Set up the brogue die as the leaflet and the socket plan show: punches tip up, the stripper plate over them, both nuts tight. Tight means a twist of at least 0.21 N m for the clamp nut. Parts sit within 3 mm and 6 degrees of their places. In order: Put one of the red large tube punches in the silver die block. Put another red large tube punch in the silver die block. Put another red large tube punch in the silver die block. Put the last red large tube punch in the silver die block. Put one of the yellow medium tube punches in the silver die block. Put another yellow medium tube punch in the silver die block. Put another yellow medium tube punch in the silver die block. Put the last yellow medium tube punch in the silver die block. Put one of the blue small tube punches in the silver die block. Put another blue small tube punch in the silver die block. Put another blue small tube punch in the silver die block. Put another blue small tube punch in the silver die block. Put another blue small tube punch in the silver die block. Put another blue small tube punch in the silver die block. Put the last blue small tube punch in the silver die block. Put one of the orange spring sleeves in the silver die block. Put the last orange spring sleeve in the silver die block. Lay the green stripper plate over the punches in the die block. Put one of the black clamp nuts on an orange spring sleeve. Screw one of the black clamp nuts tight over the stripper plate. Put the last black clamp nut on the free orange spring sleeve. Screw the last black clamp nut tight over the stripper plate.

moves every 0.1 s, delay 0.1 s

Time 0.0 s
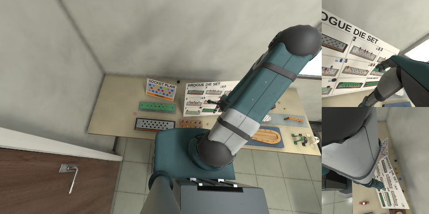C566 R600702345500600500560500580096t515488623i521606624m504606625e587562321 E502566

hold
B500500498
B498500492
B497500483
B495500474
B494500467
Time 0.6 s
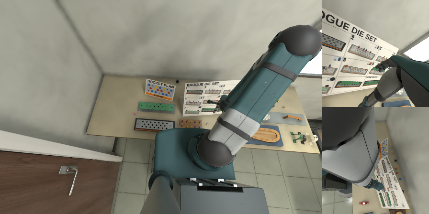C566 R600702344500600500560500580096t515488623i521606624m504606625e587562320 E502566

R501500500 B492500459
B491500451
B489501444
B488501438
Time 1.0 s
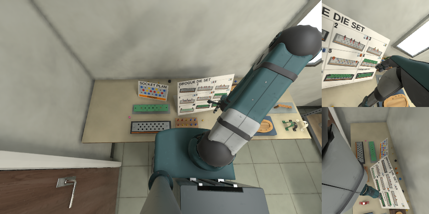C566 R600702344500600500560500580096t515488623i521606624m504606625e587562320 E502566

R500500499 B487501432
B486501427
B485501422
B484501419
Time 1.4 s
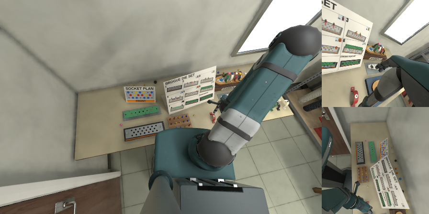C566 R600703344500600500560500580096t515488623i521606624m504606625e589562319 E502566

B484501416
B484501414
B483501412
R501500500 B483502412
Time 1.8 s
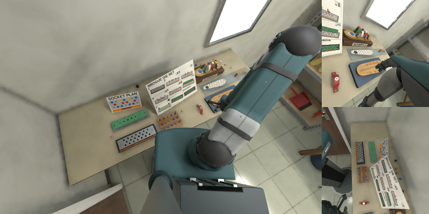C566 R600703344500600500560500580096t515488623i521606624m504606625e587562321 E502566

B483502412
B484501414
B484501416
B484501418
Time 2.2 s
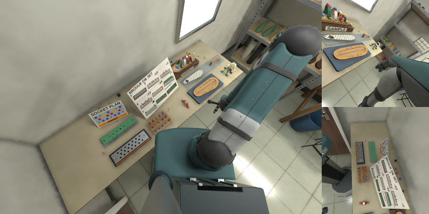C566 R600703344500600500560500580096t515488623i521606624m504606625e587562321 E502566

B485501422
B486501427
B487501432
B488501438
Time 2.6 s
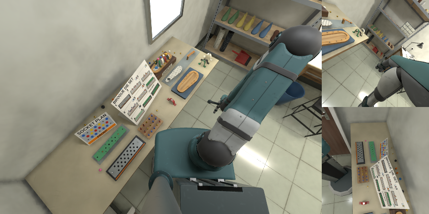C566 R600703345500600500560500580096t515488623i521606624m504606625e587562321 E502566

R499500500 B489501444
B491501451
B492501459
B494501467
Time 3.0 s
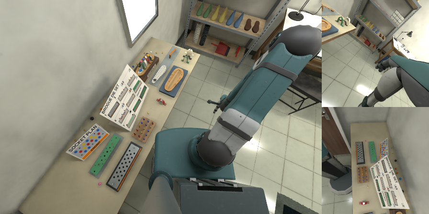C566 R600703345500600500560500580096t515488623i521606624m504606625e587562321 E502566

B495501475
B497500483
R499500501 B498500492
B496500502
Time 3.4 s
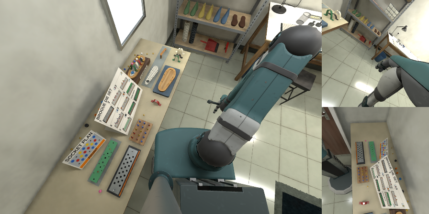C566 R600703345500600500560500580096t515488623i521606624m504606625e587562321 E502566

R500500500 B490500515
B480500531
R499499498 B471499547
B462498560
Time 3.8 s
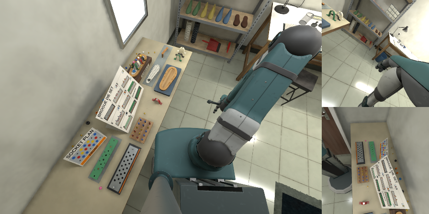C566 R600703344500600500560500580096t515488623i521606624m504606625e587562320 E502566

B456497569
B451497574
R500499499 B449497578
B448496579
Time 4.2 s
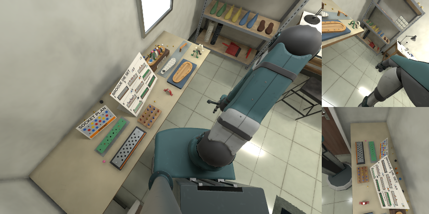C566 R600703345500600500560500580096t515488623i521606624m504606625e585562319 E502566

B450496578
B453497572
B458497562
B465498552
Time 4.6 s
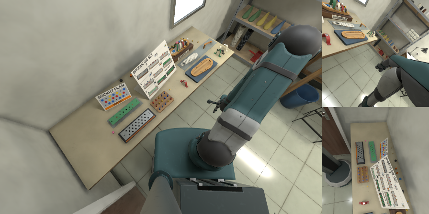C566 R600702345500600501560500580096t515488623i521606624m504606625e587562321 E502566

B474499539
R501501501 B484499523
B493499511
B499499509
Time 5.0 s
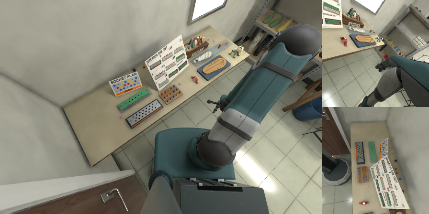C566 R600702345500600501560500580096t515488623i521606624m504606625e587562322 E502566

R501500501 B501499519
R500500501 B501499535
R499499500 B500499548
B500499559
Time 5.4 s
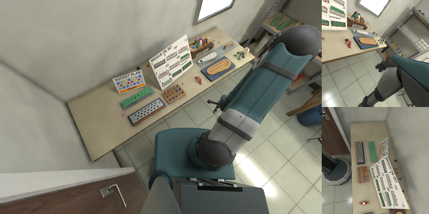C566 R600703345500600500560500580096t515488623i521606624m504606625e586562321 E502566

R499500500 B500499568
B500499575
B500499578
B500499579
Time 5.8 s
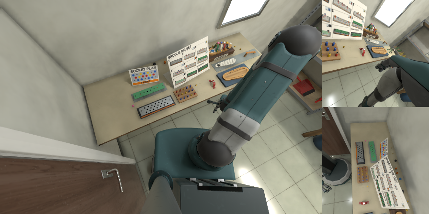C566 R599703345500600501560500580096t515488623i521606624m504606625e584562322 E502566

B500499577
B500499572
B501499565
B501499555
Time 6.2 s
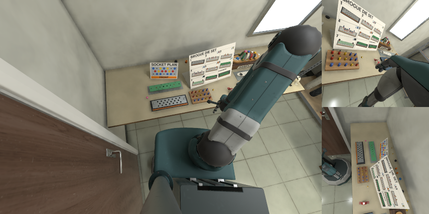C566 R599703345500600500560500580096t515488623i521606624m504606625e587562321 E502566

B501499544
B500499530
R501500500 B500499516
R501500499
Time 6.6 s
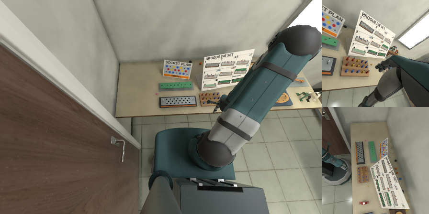C566 R599702345500600500560500580096t515488623i521606624m504606625e586562321 E502566

hold
hold
hold
B500500500
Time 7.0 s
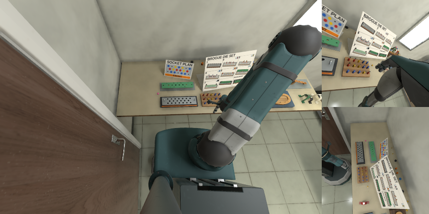C566 R600703344500600500560500580096t515488623i521606624m504606625e587562321 E502566

E490494
E465480
E435463
E414451
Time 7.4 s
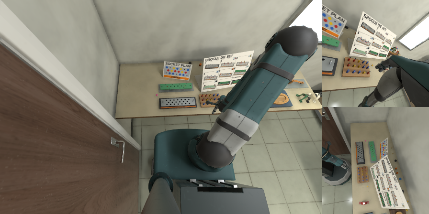C565 R596703348500600500557500582096t515488623i521606624m504606625e584562324 E500565

E413451
E435463
hold
hold
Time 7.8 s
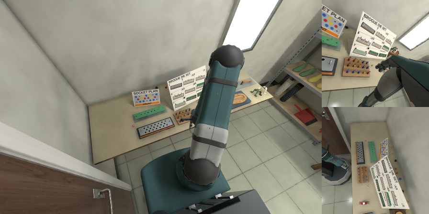C554 R553706370500600500527500596096t515488623i521606624m504606625e550565343 E481554

hold
hold
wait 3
Rm500497500
Ri498500500m500480498
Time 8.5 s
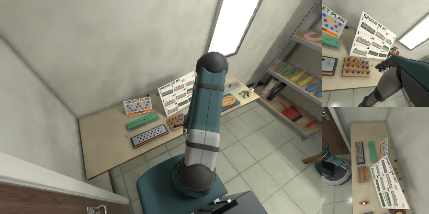C552 R546706372500600500521500598096t515488623i521606624m504606625e544565345 E477552

Ri496500500m500453483
Ri495500500m502445459
Rm502462454
Ri498500500m502485468
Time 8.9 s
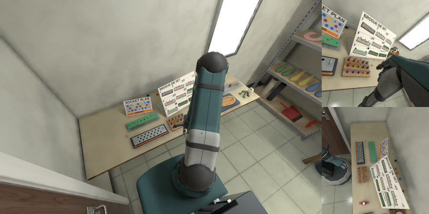C552 R546706372500600500521500598075t515488623i517605624m505551596e544565345 E477552

hold
Rm500499496
Rt500502501i500498501
R497505505500499500500t500512501i500489501
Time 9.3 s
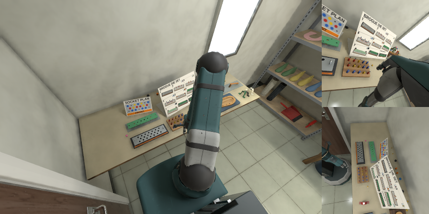C552 R546706372500600500521500598072t515488623i516605624m506543575e544565345 E477552

R492512513500497500500i500489501
R487521522500495500500t500512501i499487500
R482527528501494500500t500507499i499487500
R480531531501493500500t500506499i500487500
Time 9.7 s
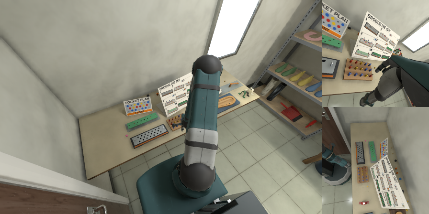C552 R542712378500600500517500599050t515502625i515590625m506543574e542570349 E477552

R479532532501493500500t500509499i500487500
R479532532502494500500t500511500i500488500
R478531532502494500500t500511500i500488500
R479529531502495500500t500511500i500488500
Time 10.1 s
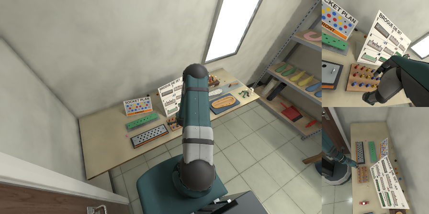C552 R534726392500600502508498600032t515512624i515574625m506543574e536584356 E477552

R482526528501495500500t500509500i500495500
R486521522t500510500i500495500
R489516516501497500500t500510500
R493509510t500505499i501491498m500500499
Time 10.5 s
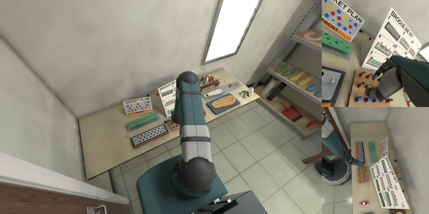C552 R527736402500600502502498600016t515524625i515566626m506543574e531596360 E477552

Rt500500499i500499500m500501500
Rt500506499i500494499
Rt501516496i502487496m500500497
Rt500500501i500502501m500500501
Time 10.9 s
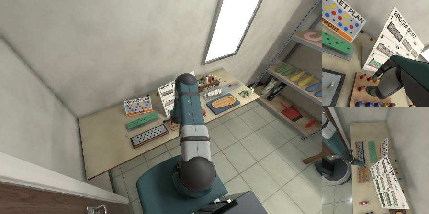C552 R526737404500600503500497600007t515530624i516559625m506544574e530598361 E477552

Rt500497501m500500501
Ri498510502
Re500500499
hold
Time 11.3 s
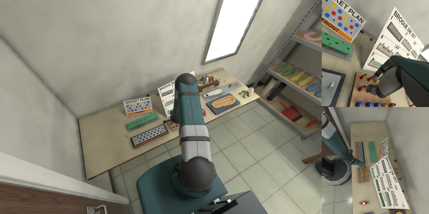C552 R526737404500600503500497600008t515531624i515563625m506544574e530598361 E477552

Re500499498
Re500499497
R500499500e500500496
Re500499496
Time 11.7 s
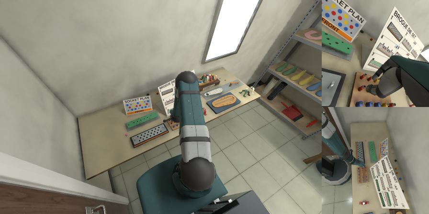C552 R526733404500600503500497600009t515530624i515563625m506544574e530594360 E477552

Re500500496
Re500501495
Re500501494
Re500501493
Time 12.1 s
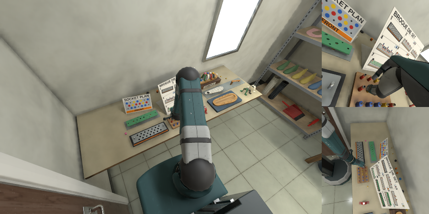C552 R526727404500600503500497600009t515530624i515563625m506544574e530589358 E477552

Re500501492
Re500501491
Re500502491
Re500502491
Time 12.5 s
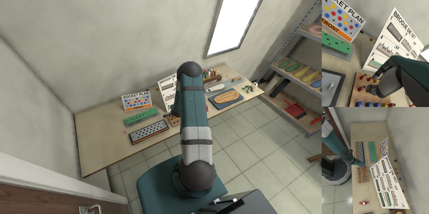C552 R526717404500600503500497600009t515530624i515563625m506544574e530579355 E477552

Re500502490
Re500502489
Re500503489
Re500503489
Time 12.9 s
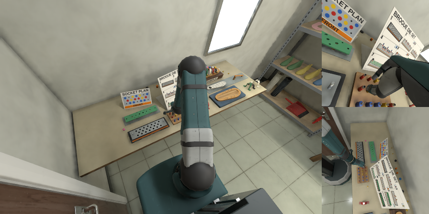C552 R526708404500600503500497600009t515530624i515563625m506544574e530571351 E477552

Re500503489
Re500504488
Re500504487
Re500505487
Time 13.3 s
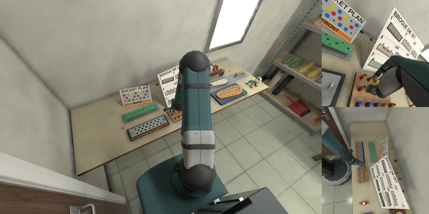C552 R526700404500600503500497600009t515530624i515563625m506544574e530564346 E477552

Re500505487
R500501500e500506487
Re500506486
Re500506485
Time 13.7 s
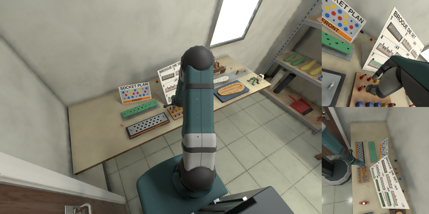C552 R526691404500600503500497600009t515530624i515563625m506544574e530557341 E477552

Re500506486
Re500505489
Re500504491
Re500504493
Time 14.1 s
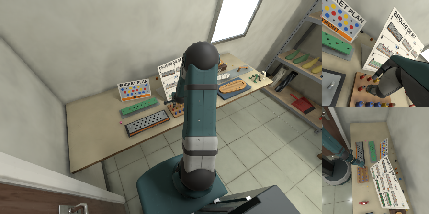C552 R526683404500600503500497600009t515530624i515563625m506544574e530552336 E477552

R500501500
Re500503496
hold
hold
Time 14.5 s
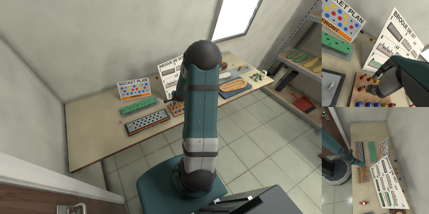C552 R526681404500600503500497600009t515530624i515563625m506544574e530551333 E477552

hold
hold
R500510500
R500519500
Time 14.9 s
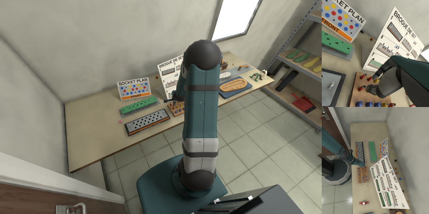C552 R526680404500600503500497600009t515530624i515563625m506544574e530550333 E477552

R500526501
R500527501
R501524500
R501518500
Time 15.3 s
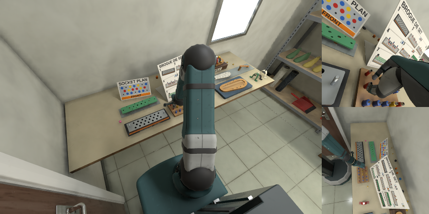C552 R526691404500600503500497600009t515530624i515563625m506544574e530557339 E477552

R500510500
hold
hold
R500500500499500500500
hold
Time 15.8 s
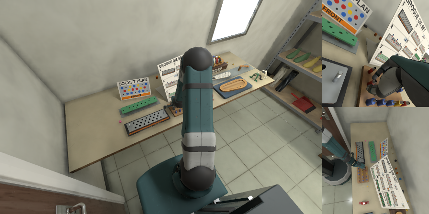C552 R526694404500600503500497600009t515530624i515563625m506544574e530560343 E477552

hold
Rt500504500i501496500
hold
hold
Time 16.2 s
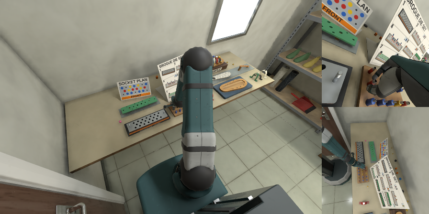C552 R526694404500600502500498600008t515531624i515563625m506544574e530560342 E477552

Rt500503500i500496500
Rt500503500
Rt500499500
Rt500502499i500497499m500500499
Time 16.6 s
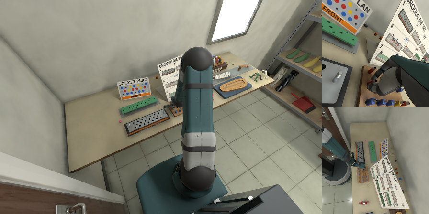C552 R526694404500600502500498600002t516534624i516559625m506544574e530560342 E477552

Rt500506498i501495498m500500497
R500498499
R500485500t501508498i501495498m500500497
R499471499m500500497
